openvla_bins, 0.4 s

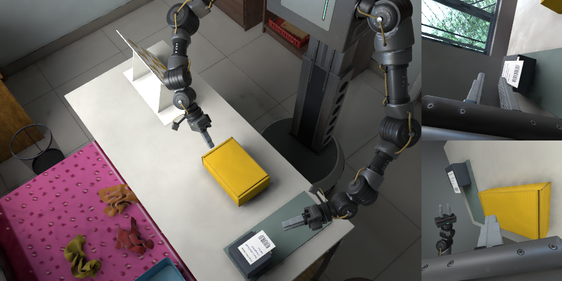R 0 16 1562, 47 84 27, -37 -9 92, 0. L 261 294 1394, -93 35 9, 24 43 87, 28. Base. Camera 1522, -7 -54 -84

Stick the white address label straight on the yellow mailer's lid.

130 143 151 128 128 128 1 130 143 151 128 128 128 65 128 128 128
